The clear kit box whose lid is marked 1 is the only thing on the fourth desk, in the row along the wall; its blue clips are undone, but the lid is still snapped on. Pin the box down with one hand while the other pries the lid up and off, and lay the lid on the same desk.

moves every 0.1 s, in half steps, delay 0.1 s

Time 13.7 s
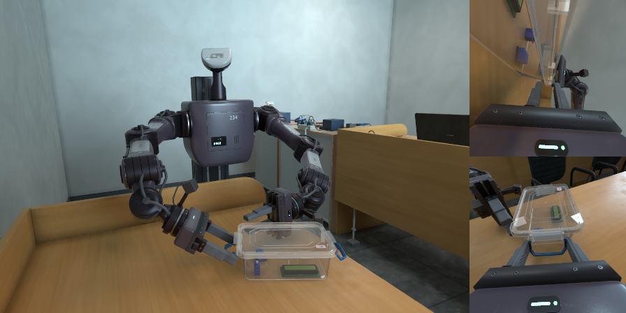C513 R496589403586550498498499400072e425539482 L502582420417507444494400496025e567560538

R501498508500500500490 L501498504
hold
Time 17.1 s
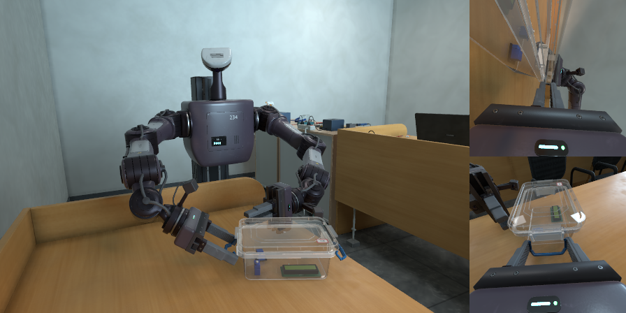C513 R496589403586550498498499400072e425539482 L503578421417507444494400496009e570559539

hold
hold
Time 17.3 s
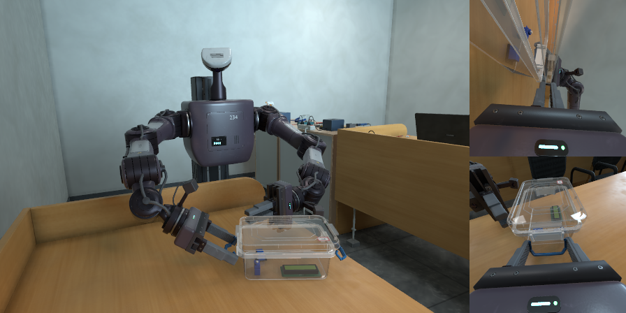C513 R496589403586550498498499400072e425539482 L503577421417507444494400496009e570558539

R501498506500500500521 L503492504
L505484505
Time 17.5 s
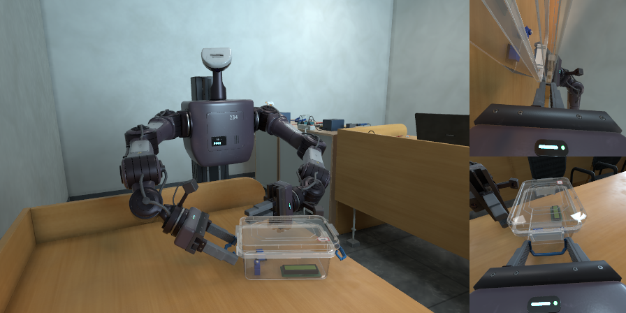C513 R496589403587550498498499400072e425539482 L503577421417507444494400496009e571558539

L507474509
L508468515498502500500
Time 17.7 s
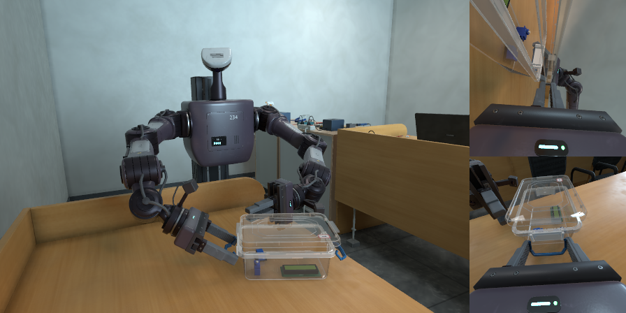C513 R496589403587550498498499400072e426539482 L504574422418507444494400496009e572558539

L508468531498508500500
L507474552500514500500
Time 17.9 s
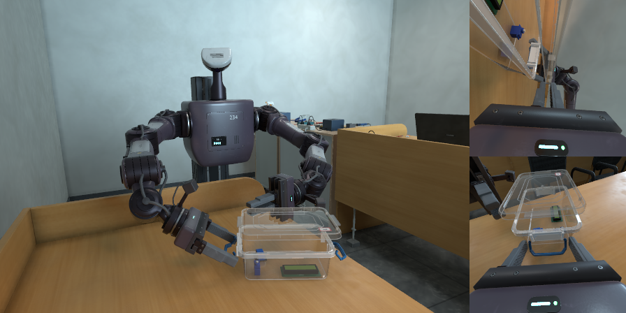C513 R496589403587550498498500400093e426539482 L505571425416507446494400496009e575557541

R501496508 L501484568500524500500
R499496508 L495494581500532500500
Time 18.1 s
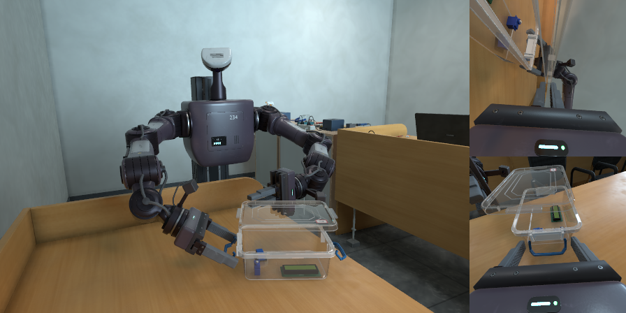C513 R496588403586550498498499400093e426539482 L505569434411507456494400497009e579556543

R491494507 L494500588500536500500
R483488506 L494500592498536500500
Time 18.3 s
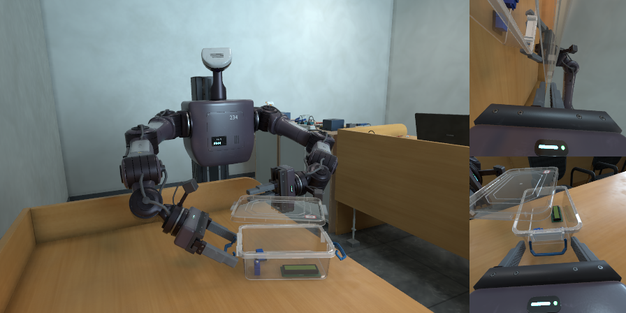C513 R496588403586550498498500400093e425539482 L504569441407507465493400497009e582555545

R475482507 L494500594498536500500e522480511
R467478509 L494500594500536500500e519476507
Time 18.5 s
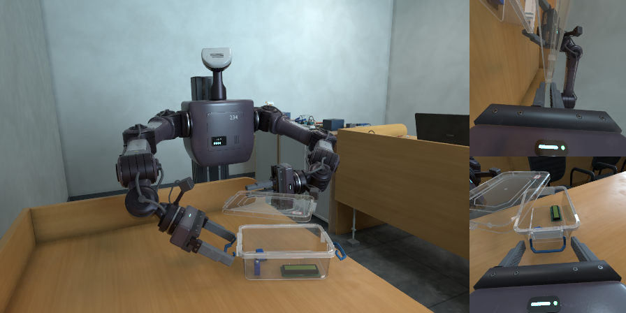C513 R493587403586550498498500400093e422538483 L504570451403507478493400499009e585553548

R454470506 L496500591500536500500e513478504
R448464507 L496500591500536500500e510478501
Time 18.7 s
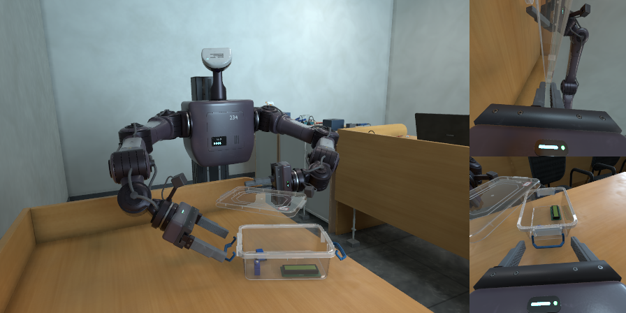C513 R488584403586550498498499400093e419536483 L503570461401507491493400499009e587551549

R450456507 L496500589500538500500e504472497
R461448507e482470504 L497504583500536500500
